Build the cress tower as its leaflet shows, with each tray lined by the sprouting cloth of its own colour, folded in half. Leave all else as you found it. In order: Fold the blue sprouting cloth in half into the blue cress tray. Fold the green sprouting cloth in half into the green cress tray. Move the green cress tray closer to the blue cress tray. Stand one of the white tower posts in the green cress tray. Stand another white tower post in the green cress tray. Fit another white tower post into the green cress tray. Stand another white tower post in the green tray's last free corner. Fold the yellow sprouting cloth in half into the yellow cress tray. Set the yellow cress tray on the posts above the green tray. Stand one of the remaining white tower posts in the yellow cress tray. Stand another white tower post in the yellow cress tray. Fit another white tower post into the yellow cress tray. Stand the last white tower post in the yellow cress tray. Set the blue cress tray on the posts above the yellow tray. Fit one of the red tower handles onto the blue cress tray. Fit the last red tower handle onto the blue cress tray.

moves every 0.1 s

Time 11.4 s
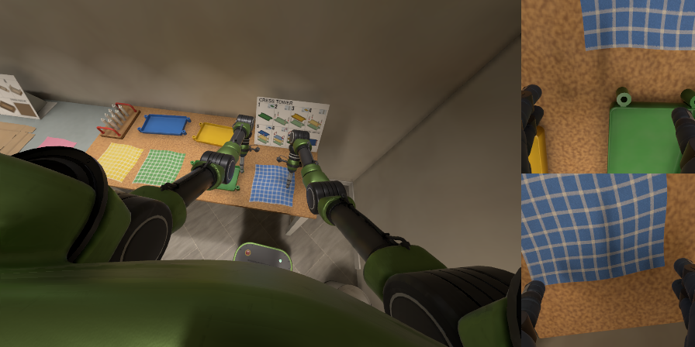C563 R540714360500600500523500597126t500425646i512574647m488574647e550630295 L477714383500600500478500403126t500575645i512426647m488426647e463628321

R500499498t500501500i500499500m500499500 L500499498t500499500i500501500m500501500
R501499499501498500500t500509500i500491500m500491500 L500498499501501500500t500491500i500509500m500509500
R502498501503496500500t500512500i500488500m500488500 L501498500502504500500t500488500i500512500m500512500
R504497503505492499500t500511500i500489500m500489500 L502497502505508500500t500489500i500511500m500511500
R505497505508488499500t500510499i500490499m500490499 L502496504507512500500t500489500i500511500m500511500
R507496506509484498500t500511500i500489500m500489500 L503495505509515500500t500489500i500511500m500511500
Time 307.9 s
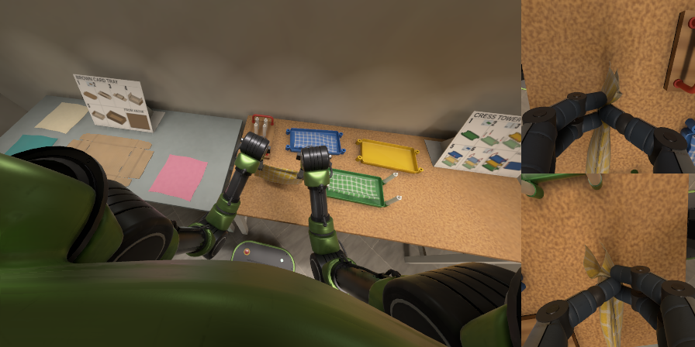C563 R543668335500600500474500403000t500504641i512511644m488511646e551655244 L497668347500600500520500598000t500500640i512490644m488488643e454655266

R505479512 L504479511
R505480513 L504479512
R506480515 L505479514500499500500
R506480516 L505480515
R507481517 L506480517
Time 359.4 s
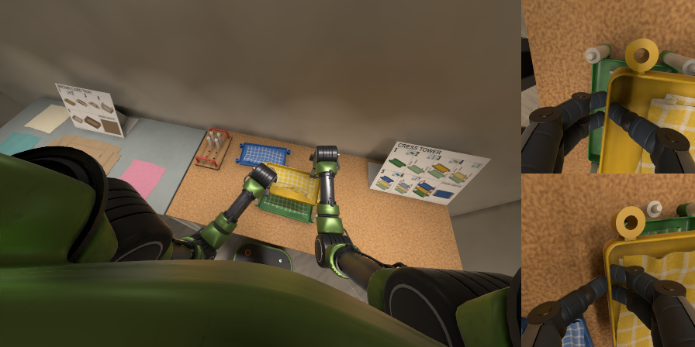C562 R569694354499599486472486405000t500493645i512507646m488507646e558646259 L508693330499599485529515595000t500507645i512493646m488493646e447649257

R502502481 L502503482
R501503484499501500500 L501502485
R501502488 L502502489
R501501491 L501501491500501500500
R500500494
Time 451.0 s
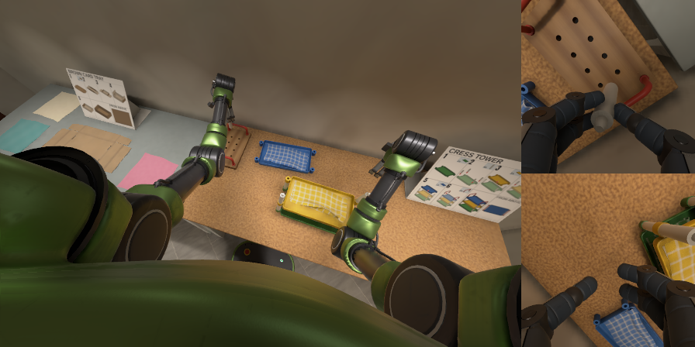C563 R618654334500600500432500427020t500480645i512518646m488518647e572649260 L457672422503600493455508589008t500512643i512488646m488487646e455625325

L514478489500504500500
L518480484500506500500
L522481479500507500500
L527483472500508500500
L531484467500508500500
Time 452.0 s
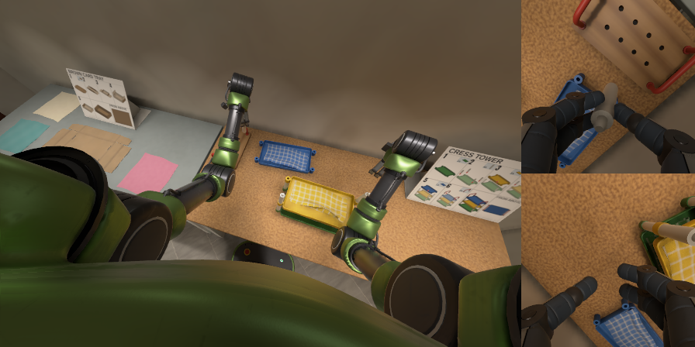C563 R618655334500600500432500427020t500480645i512518646m488518647e572649260 L479658402502600493471507595008t500512643i512488646m488487646e463636311

L539492455500508499500
L537494456500508499500
L535496458499507500500
L535497458499507500500
L535498458499507500500
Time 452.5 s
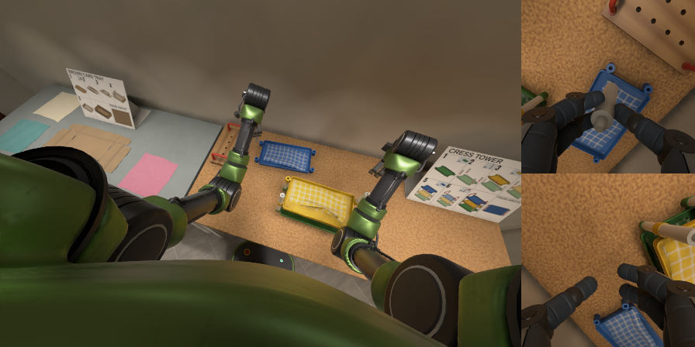C563 R618655334500600500432500427020t500480645i512518646m488518647e572649260 L496655383501600493482507598008t500512643i512488646m488487646e468641301

L537499455499508500500
L537499453500508500500
L538499451500508500500
L537499451500507499500t500475486m500525487
L537499451499507499500
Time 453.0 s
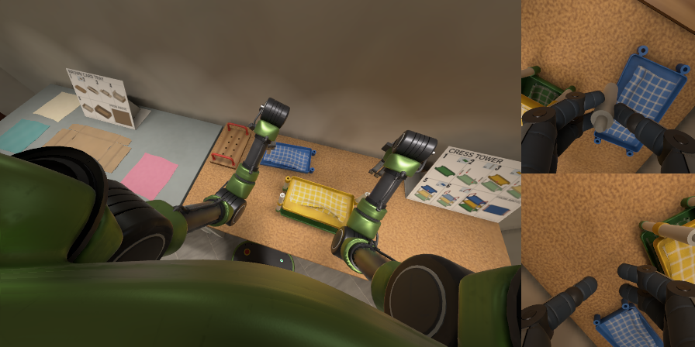C563 R618655334500600500432500427020t500480645i512518646m488518647e572649260 L511655365500600493493507599008t500512643i512488646m488487646e472645291

L535499453499507499500
L533500455499508500500
L531500458500508500500
L527499463500508500500
L523499468500507500500
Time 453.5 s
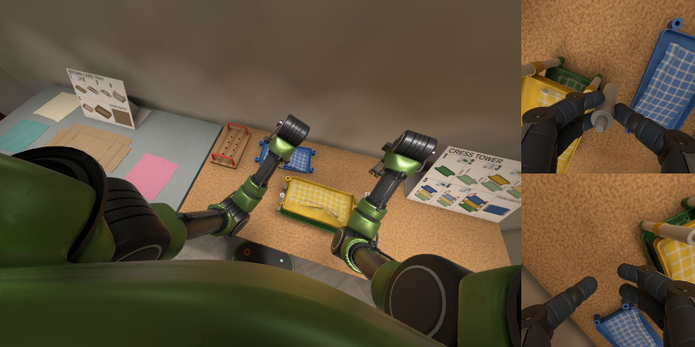C563 R618655334500600500432500427020t500480645i512518646m488518647e572649260 L523655349499600493502507600008t500512643i512488646m488487646e474647283

L518499475499507500500
L513501481499506500500
L509504487
L506507490500502499500
L503507494
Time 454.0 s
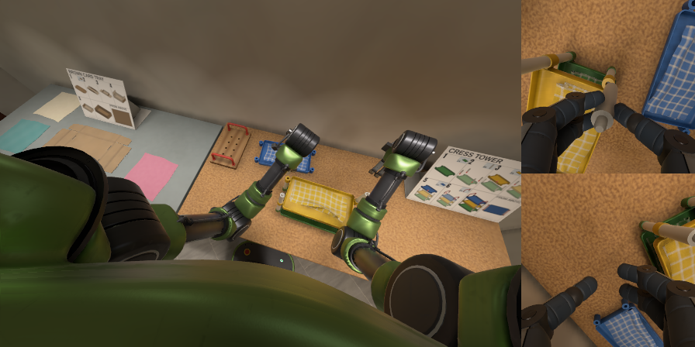C562 R618655335500600500432500427020t500480645i512518646m488518647e572649260 L530656340498600492510508599008t500512643i512488646m488487646e475648280

hold
hold
L499500499
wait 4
L498499500
hold
hold
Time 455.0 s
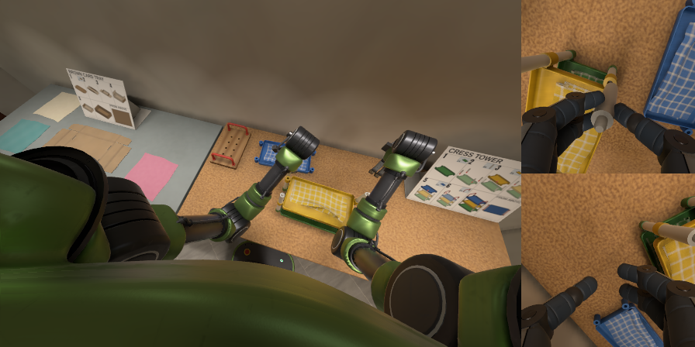C562 R618655335500600500432500427020t500480645i512518646m488518647e572649260 L531658339499600492511508599008t500512643i512488646m488487646e475648279

hold
L499504498
L500507497
L500509497t500475487i500525487m500526486
L500507498
hold
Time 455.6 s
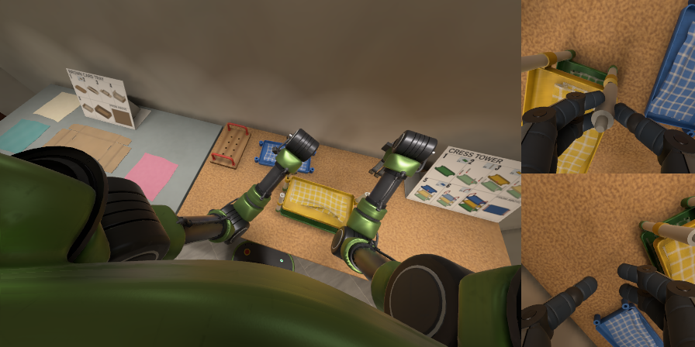C562 R618655335500600500432500427020t500480645i512518646m488518647e572649260 L531660339499600492511508599008t500513644i512488646m488487645e474649278

L499502499
hold
hold
hold
L499501499
L499502499499500500500
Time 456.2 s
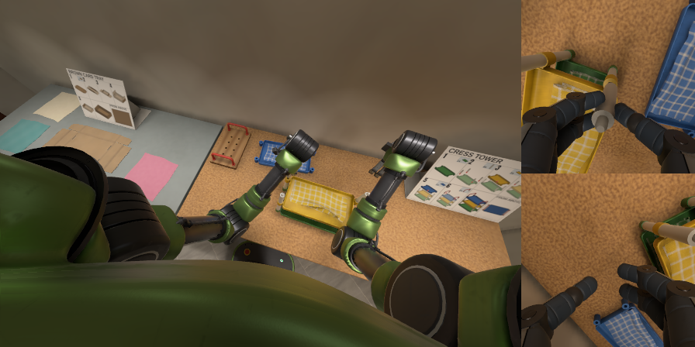C562 R618655335500600500432500427020t500480645i512518646m488518647e572649260 L531661339499600492511508599008t500513644i512488646m488487645e474649278

L499503499498500501500
L500504500
L500504500498500500500
L500503500498500500500
L499502499
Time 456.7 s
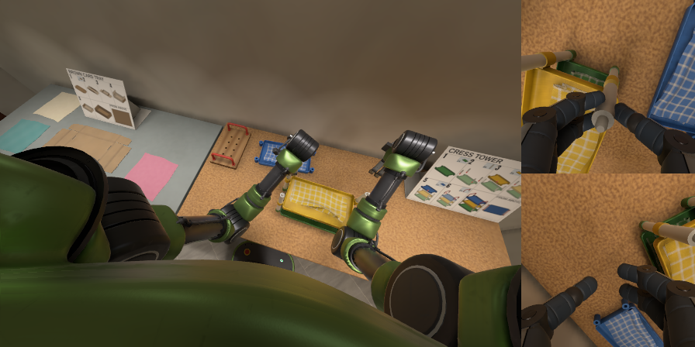C562 R618655335500600500432500427020t500480645i512518646m488518647e572649260 L532663339498599490511510599008t500513644i512488646m488487645e474649279

L499502499
L499502499
L499503499
L499503499
L499504499
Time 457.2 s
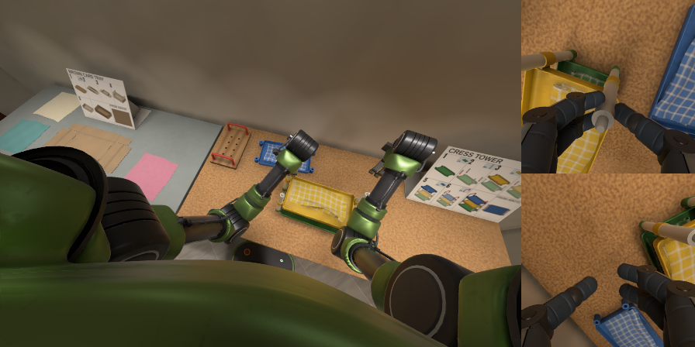C562 R618655335500600500432500427020t500480645i512518646m488518647e572649260 L532664339498599489511511599008t500513644i512488646m488487645e474649279

L499504499
L498504499
L498504499
L498504499
L499504499
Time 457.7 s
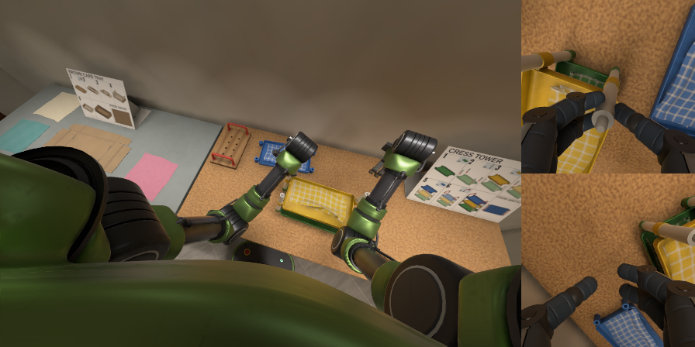C562 R618655335500600500432500427020t500480645i512518646m488518647e572649260 L532666339498599489511511599008t500513644i512488646m488487645e473649278

L499504499
L499504499
L499504499
hold
hold
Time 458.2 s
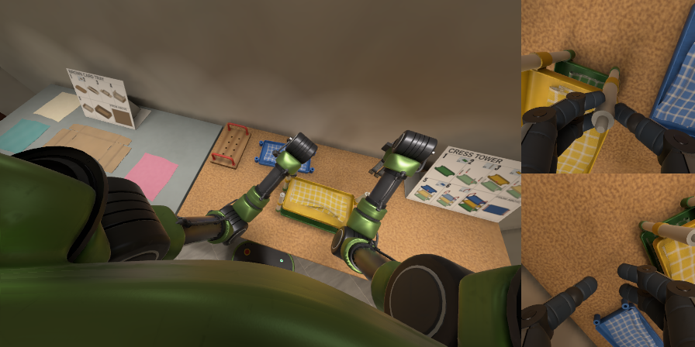C562 R618655335500600500432500427020t500480645i512518646m488518647e572649261 L532666339499599489511511599008t500513644i512488645m488488645e473649278

L499502499
L499500499
hold
hold
L498500499
hold
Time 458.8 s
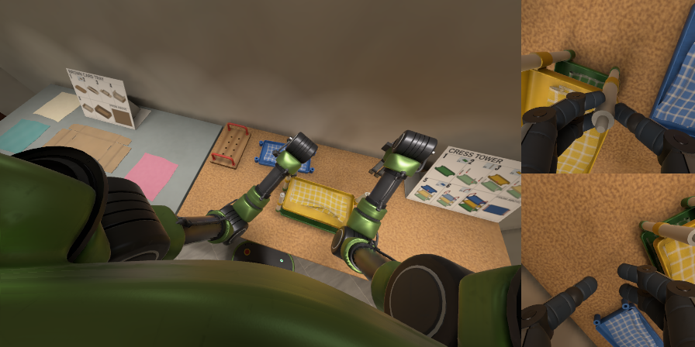C562 R618655335500600500432500427020t500480645i512518646m488518647e572649261 L532666339498599489511511599008t500513644i512489645m488488645e473649278

hold
Lt500487494i500513494m500513494
Lt500499500i500501500m500501500
Lt500501500i500499500m500499500
Lt500502500i500497500m500498500
Lt500503500i500497500m500497500
Lt500509500i500490500m500492500
Lt500513500i500486500m500488500
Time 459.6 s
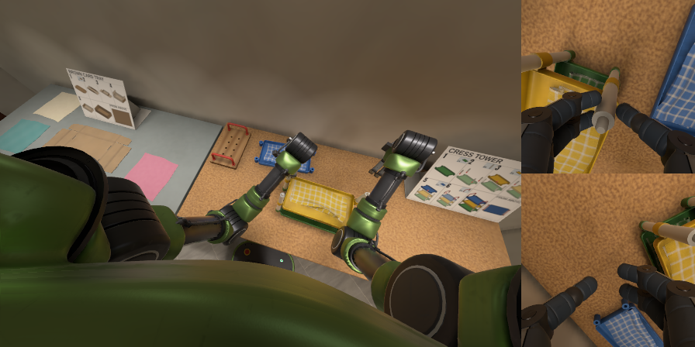C562 R618655335500600500432500427020t500480645i512518646m488518647e572649260 L532666339498599489511511599018t500518644i512484646m488483646e473649278

Lt500510501i500489501
Lt500505501i500494501m500495501
hold
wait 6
L499496499
L499491499
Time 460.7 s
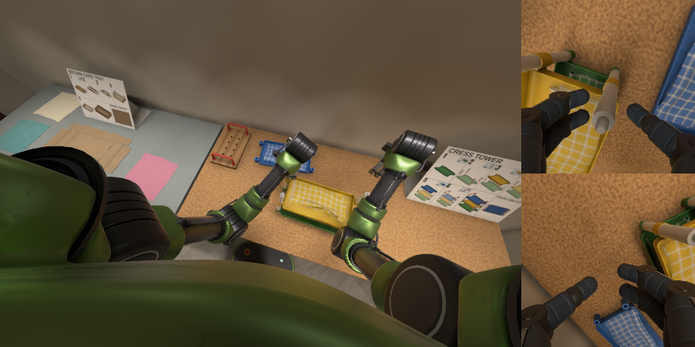C562 R618655335500600500432500427020t500480645i512518646m488518647e572649260 L532666339498599489511511599037t500528645i512473647m488474647e473649278

L499486499
L499484499
L499486499
hold
L499495499
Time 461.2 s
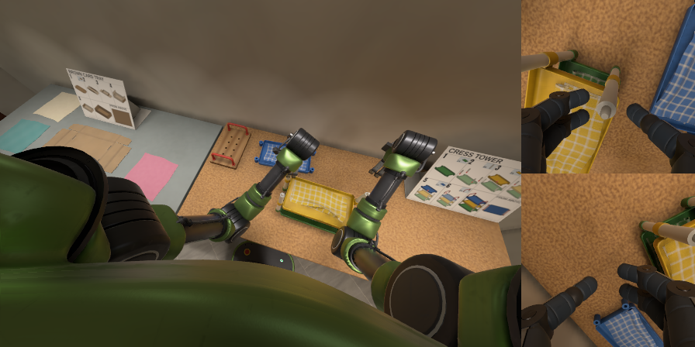C562 R618655335500600500432500427020t500480645i512518646m488518647e572649260 L532661339498599489511511599037t500528645i512473647m488474647e474648279

hold
hold
hold
R496499502500499500500 L499497500
R493500507 L499494500
R488501513500497500500 L499490500
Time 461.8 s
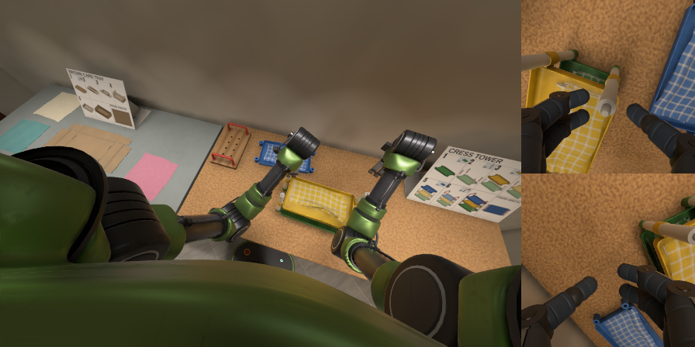C562 R618655335499600500432500427020t500480645i512518646m488518647e572649261 L532660339498599489511511599037t500528645i512473647m488474647e475648280

R484501518500496500500 L498487500
R480502523500495500500 L498485500
R476503528500494500500 L497485500
R474504532500493500500 L497488501
R473505532500493500500 L496492502
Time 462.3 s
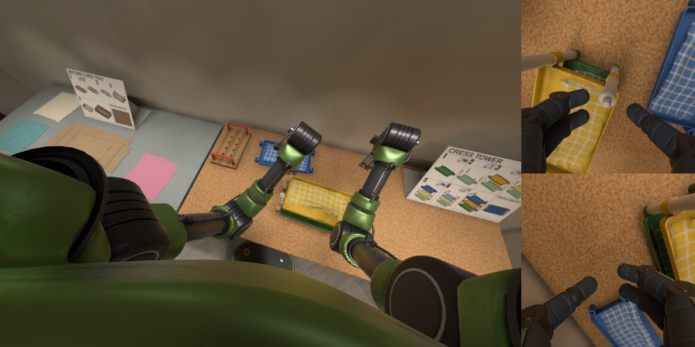C562 R610656345499600499437499422020t500480645i512518646m488518647e570648265 L531655339498599489511511599037t500528645i512473647m488474647e477647281

R480503523500495500500 L497496502
R488502512500497500500
hold
R498499500 L499499499
hold
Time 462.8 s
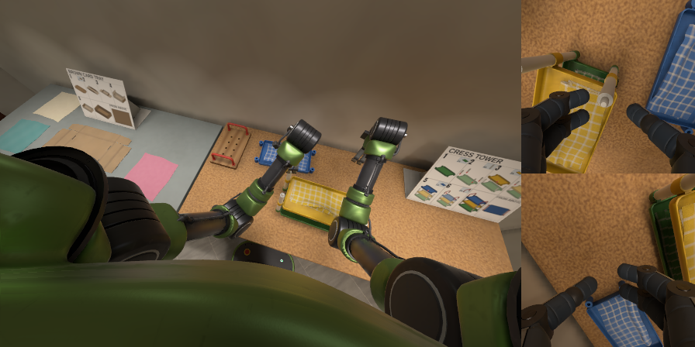C563 R605657351499600499441499419020t500480645i512518646m488518647e569647268 L531654340498599489511511599037t500528645i512473647m488474647e477647282

hold
R491502510500498500500 L494501506501501500500t500495500i500506500m500506500
R482504521500495500500 L489502513
R475507530500493500500 L483504521502502499500i500506500m500506500
R472508533500492500500 L479505526t500495500i500505500m500504500
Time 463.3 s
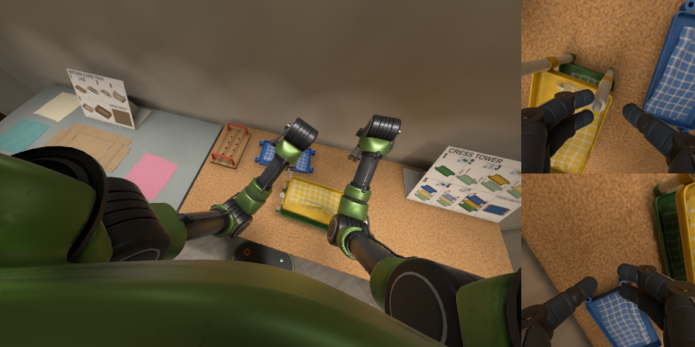C562 R601658356499600499444499417020t500480645i512518646m488518647e568645271 L529655344498599490512510599028t500523645i512478647m488479647e476647283

R472509533500492500500 L477507529t500497499i500503499m500503499
R472509533500492500500 L476508530501501500500t500488496i500510497m500510497
R473509533500492500500 L477508529502502500500t500497499i500503499m500503499
R472510533499492500500 L479509528t500492498i500507498m500507498
R472511533499492500500 L480511526500502499500t500504502i500497501m500496501
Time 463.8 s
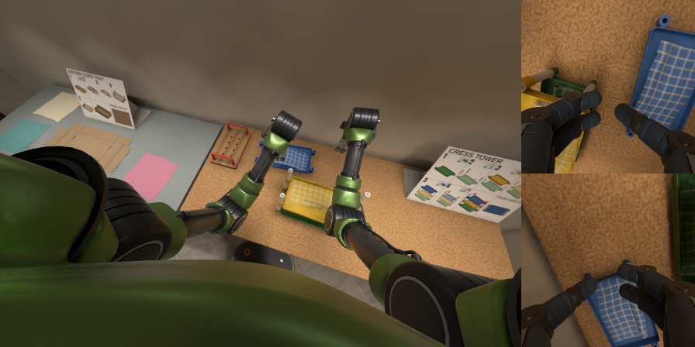C563 R591663370499600498454498411020t500480645i512518646m488518647e566642278 L520658355499600492514508599012t500515643i512485645m488486645e472647286

R471512534499492499500 L481514525499503499500t500504502
R471513534500492499500 L481517524498503499500m500495502
R471514535500492499500 L482520523498503499500
R472515533500492500500 L483522522498503499500
R472516532499492500500 L484524521498503499500
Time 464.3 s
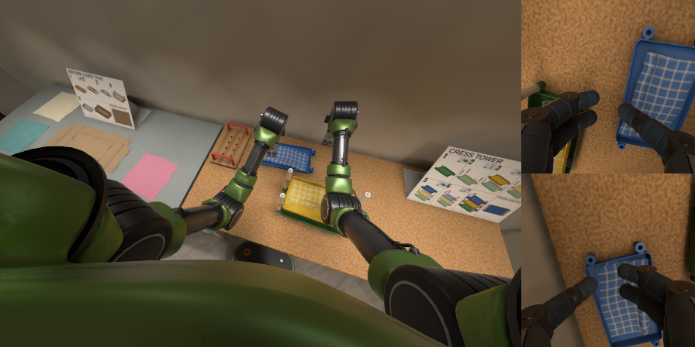C563 R579668384501600496464497407020t500480645i512518646m488518647e563636287 L513665365500599489518511598019t500519645i512483646m488482647e469647289

R474516530499492500500 L485525519498503500500
R476517529499492500500 L487525517497503500500
R479518526500493500500 L489525513
R481519523500493500500 L491524511498502499500
R484520519500495500500 L494523508
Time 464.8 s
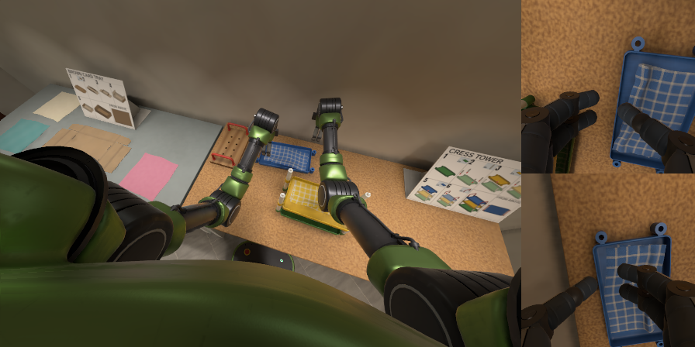C563 R570676396502600494474495403020t500480645i512518646m488518647e560629296 L508676372499599485522515596020t500519645i512483646m488482647e467646291

R487520515500496500500 L495522506
R490519511 L496520503
R492517508 L497518502
R495514505 L498514501
R497510503 L499510500
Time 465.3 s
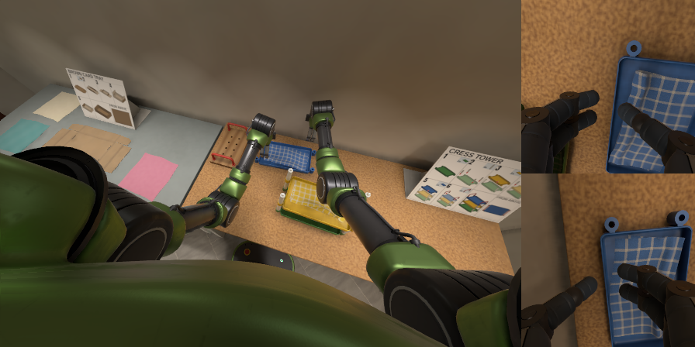C563 R566684401502600494478494403020t500480645i512518646m488518647e558625300 L507684374500599485522515596020t500519645i512483646m488482647e465647290

R499506501
L500502499
R500500499
hold
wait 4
R501499498 L501499499
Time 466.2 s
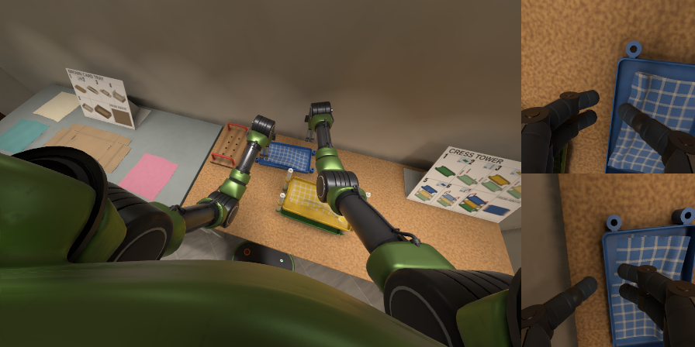C563 R566685402502600494478495403020t500480645i512518646m488518647e558624301 L507685375500599485522515596020t500519645i512483646m488482647e465647290

hold
hold
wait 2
R499501499 L500501498
R499507499e500505503 L500507498e500508501
R499516499e500515503 L500517498e501517501
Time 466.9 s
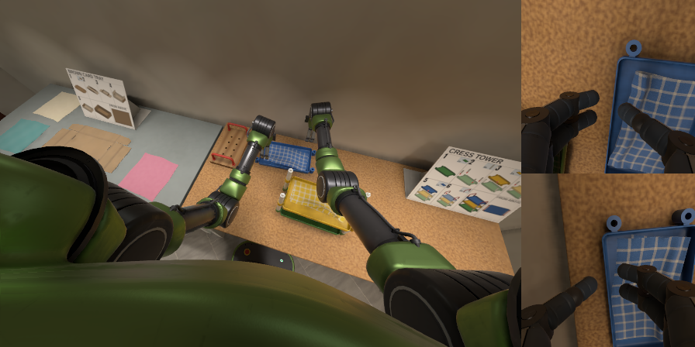C563 R566686402502600494478495403020t500480645i512518646m488518647e558624301 L507686374500599485522515596020t500519645i512483646m488482647e465647290

R500525498e500523502 L499526499e500525501
R500532499e500525503 L500533500e500528501
R500532499e500525503 L500532500e500528501
R500531499e500525503 L500531499e500528501
R500527499e500526502 L500527499e500528501
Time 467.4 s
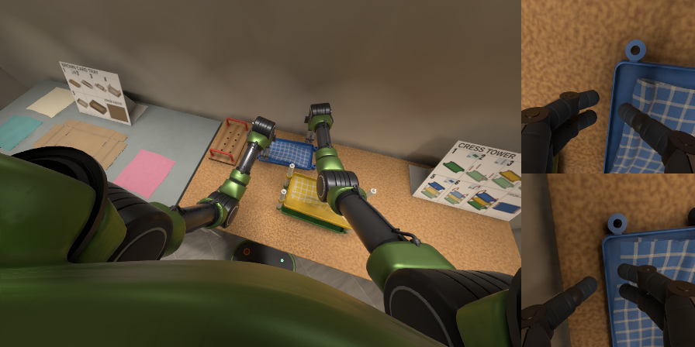C562 R568692403502600494478495403020t500480645i512518646m488518647e561629303 L509692376500599485522515596020t500519645i512483646m488482647e468652291

R500524498e500527502 L499525499e501528502
R500518498e500525502 L500519499e501525503
hold
hold
hold
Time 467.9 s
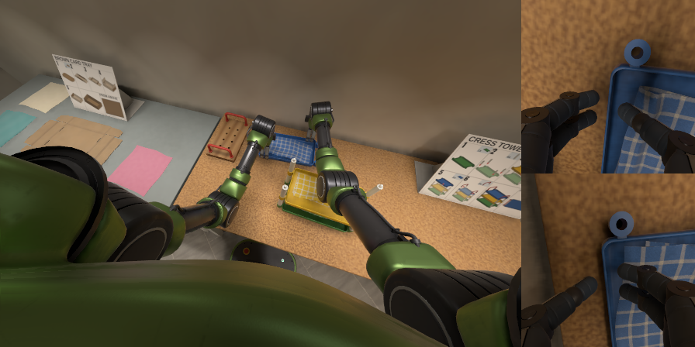C562 R568689403502600494477495403020t500480645i512518646m488518647e559628303 L508689377500599485523515596020t500519645i512483646m488482647e466650293

hold
R500502499 L499501498
R500503499 L499503499
R500505499 L499506499
R499507499 L499507499
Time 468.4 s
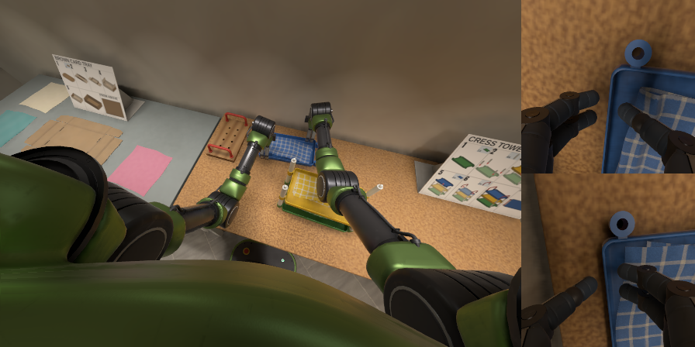C562 R568690404502600494477495403020t500480645i512518646m488518647e559628303 L508690377500599485523515596020t500519645i512483646m488482647e466650293

R499508499 L499508499
R499508499 L500508499
R500508499 L500508499
R500508499 L500508498
R500507499 L499507498
